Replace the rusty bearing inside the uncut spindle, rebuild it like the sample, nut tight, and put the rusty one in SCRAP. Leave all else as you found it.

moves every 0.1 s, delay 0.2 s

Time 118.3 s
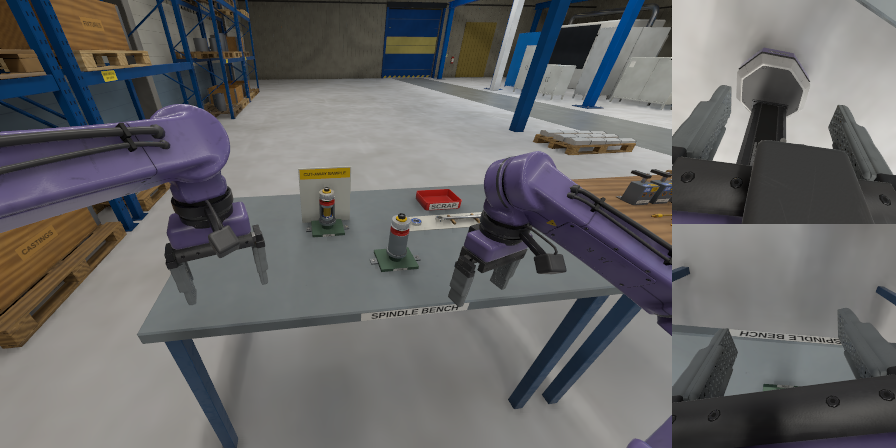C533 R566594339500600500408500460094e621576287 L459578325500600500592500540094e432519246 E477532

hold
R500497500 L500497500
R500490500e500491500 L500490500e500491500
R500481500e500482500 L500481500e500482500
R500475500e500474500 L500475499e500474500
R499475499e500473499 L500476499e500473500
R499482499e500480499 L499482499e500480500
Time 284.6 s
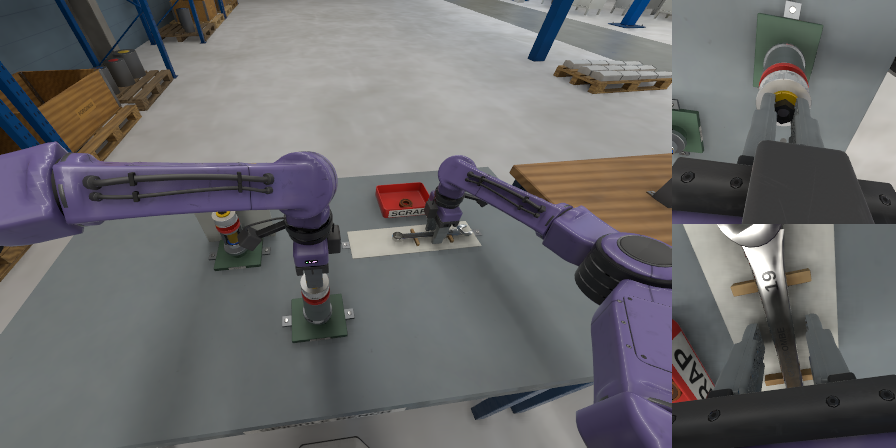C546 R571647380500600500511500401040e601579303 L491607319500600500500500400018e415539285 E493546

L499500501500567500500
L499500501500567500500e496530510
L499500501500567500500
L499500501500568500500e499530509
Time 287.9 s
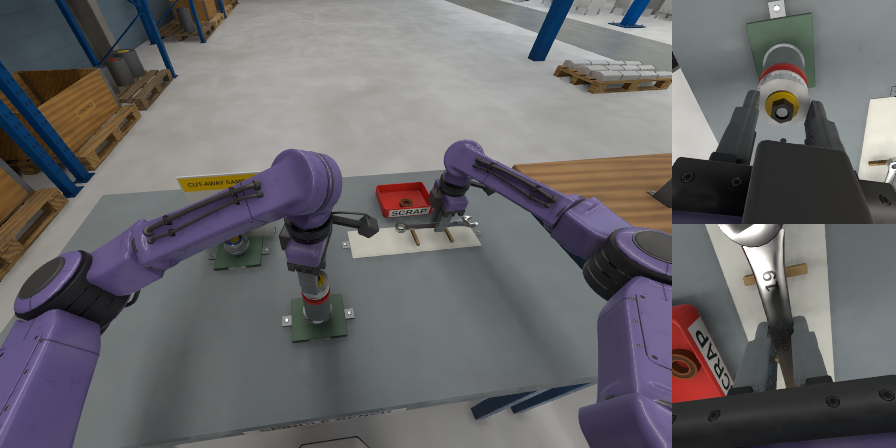C546 R571636380500600500511500401019e603575302 L491607319500600500520500598045e415580296 E493546

L500500500
hold
hold
hold
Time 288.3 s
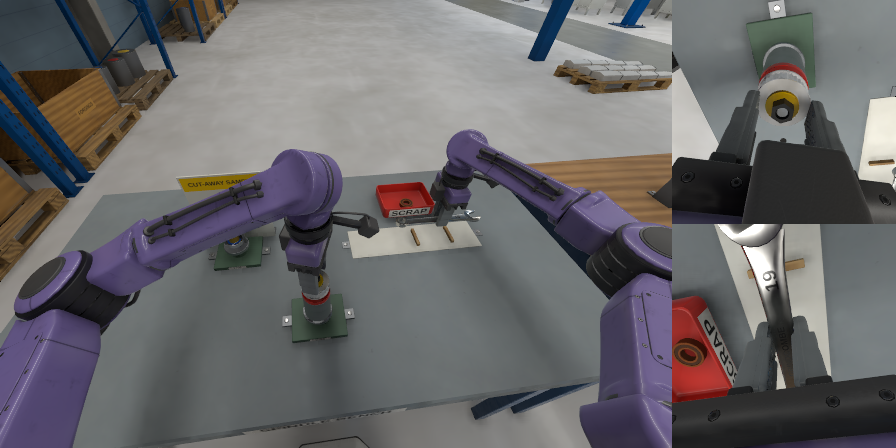C546 R571632380500600500511500401019e602573302 L491607319500600500520500598045e415580296 E493546

hold
hold
R500499499
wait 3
R496496499500502500500 L499493500
R491493497500505500500 L499485499
R482485494500511500500 L498471499
R473478491500517500500 L494462497500498500500
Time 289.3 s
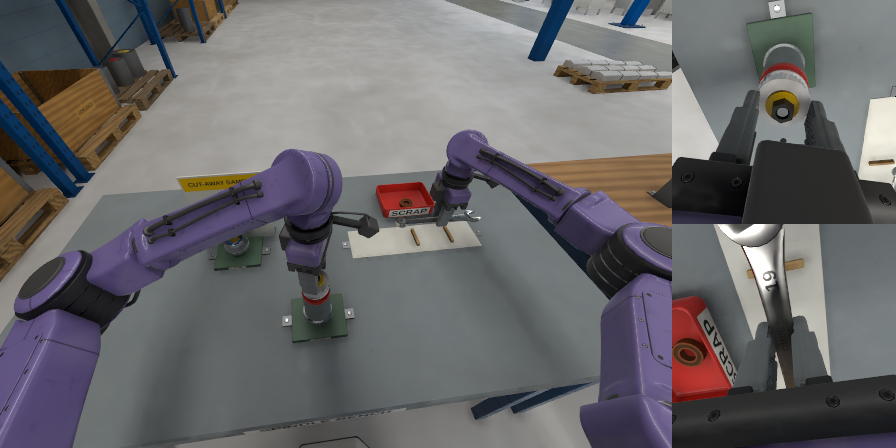C546 R571632380500600500511500401019e603573302 L491607319500600500520500598045e415580296 E493546

R462470488500524500500 L483462494500495500500
R455465486500529500500e489481505 L469470489500490500500e472476487
R451461485500531500500 L453482485500485500500
R448460485499532501500 L441489482500481500500
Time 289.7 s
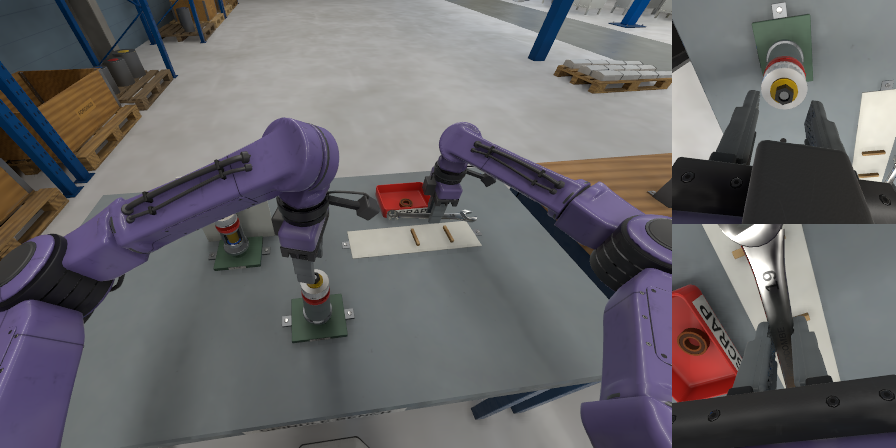C546 R563626378500600500493500400019e601569303 L489596318500600500518500598045e414570295 E493546

R448461485499533500500 L435493480500479500500
R446464484500533501500 L432493479500479500500
R444469483500533500500e472474506 L432494478500479500500
R441474482500532500500e469477506 L433494478499479500500
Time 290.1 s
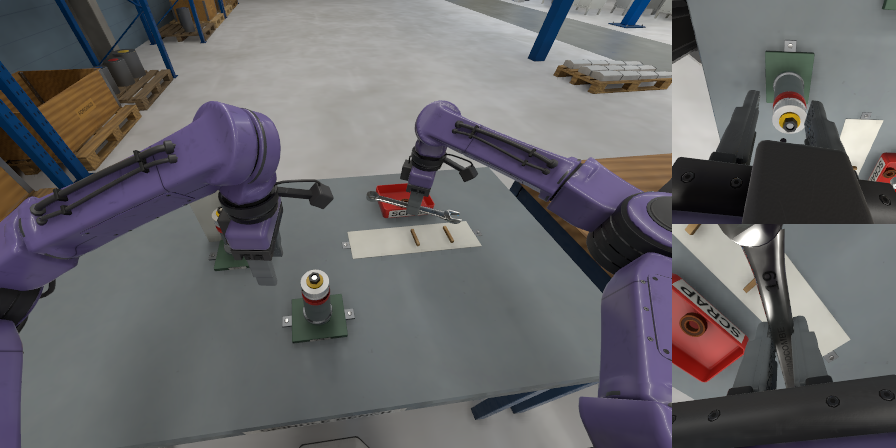C546 R546613373500600500457500410019e596561305 L472591313500600500499500600045e398566286 E493546

R438480481500532500500e464479507 L439495480499480501500
R436485481500532500500e461478505 L446495483499482501500
R434492480500531501500e458481505 L459497487499486501500
R434496480500530501500e455484504 L472498491499491500500
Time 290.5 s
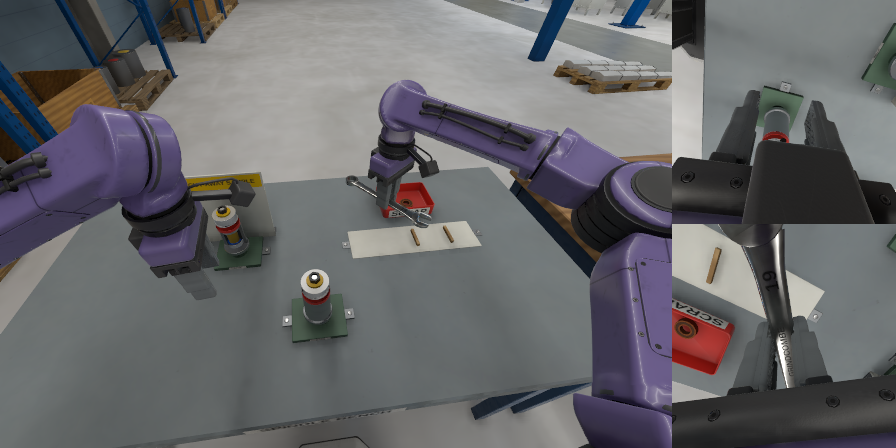C546 R527603367500600500426500432019e585552307 L449589306501600501475500597045e380564268 E493546

R434498480500529501500e453487502 L485499495
R436499481500528501500e451488500 L494500498500498501500
R442501482500526500500e455492498
R452504483500521500500
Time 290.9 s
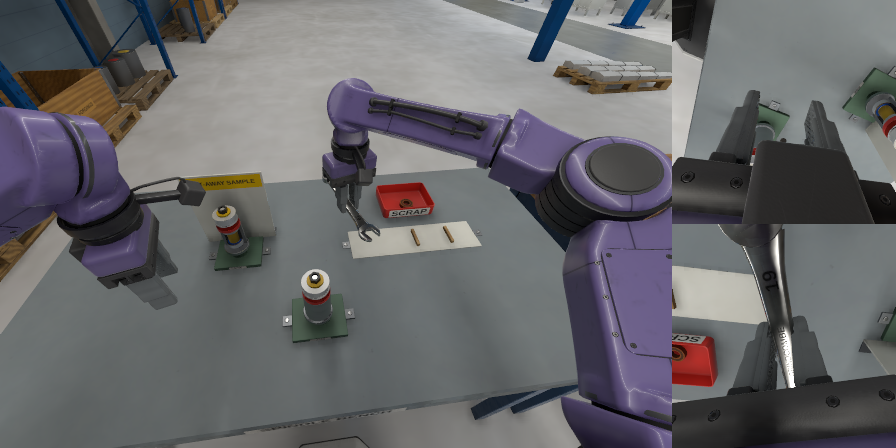C546 R504601360500600500407500463019e570546308 L438588302501600500462500593045e374564257 E493546

R469510482500515500500 L501500500500500500500
R484514483500509501500
R496516485
R501515488
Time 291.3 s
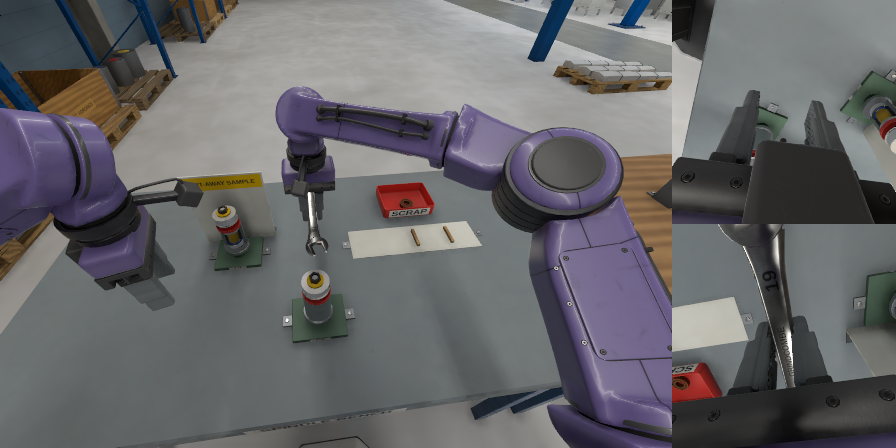C546 R487603354501600500401501489019e557544308 L438588302500600500462500592045e374564257 E493546

hold
R501504496
hold
hold
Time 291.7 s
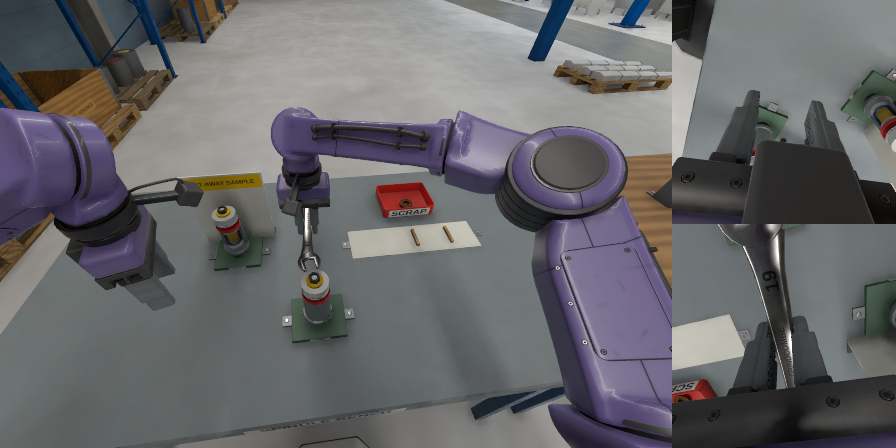C546 R486608350500600500400500493019e558544308 L438588302500600500462500592045e374564257 E493546

hold
hold
hold
R501500498
R502500496
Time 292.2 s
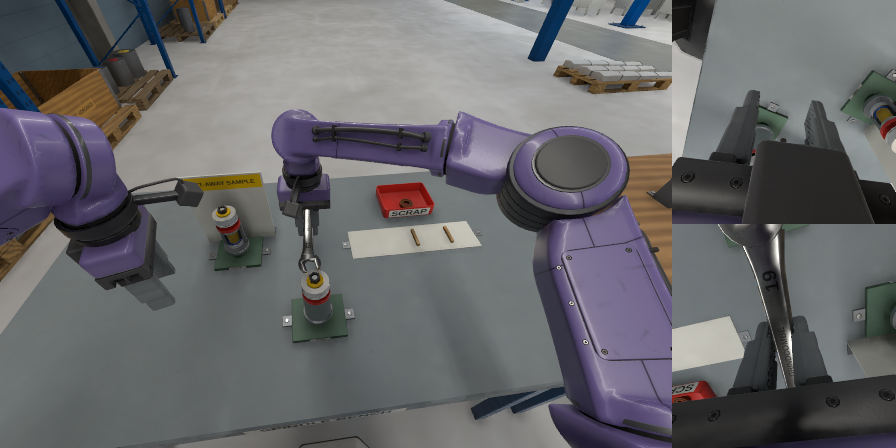C546 R486608349500600500400500493019e558543308 L438588302500600500462500592045e374564257 E493546

R502500494
R502499494
R502499495
R502499496
